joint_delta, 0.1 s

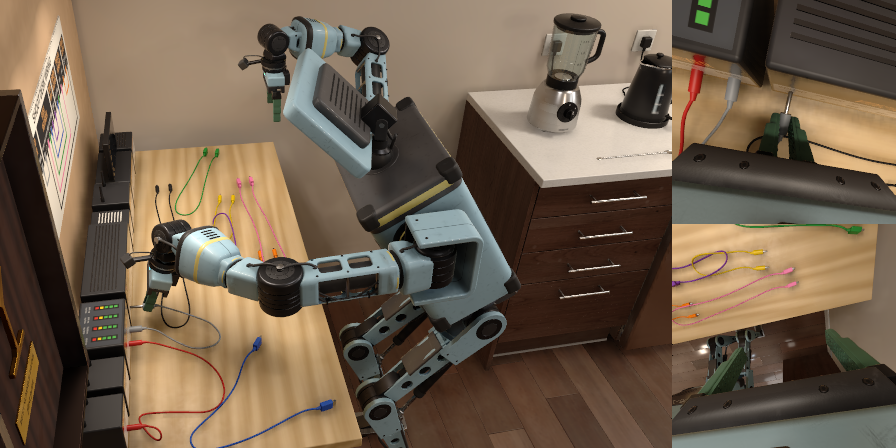R joints 62 122 -9 115 125 -98 17, 310 -474 286, 0 0 -100, 0 -100 0, 110. L joints 120 8 -91 59 71 -76 54, 695 45 49, 36 0 -93, 0 -100 -1, 14. Torso joints 335. Base. Camera 569 1290 1184, -21 -78 -59, -97 22 5

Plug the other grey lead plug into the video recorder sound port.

R487498507495498502500500 L495481502449493521471486 B500500500
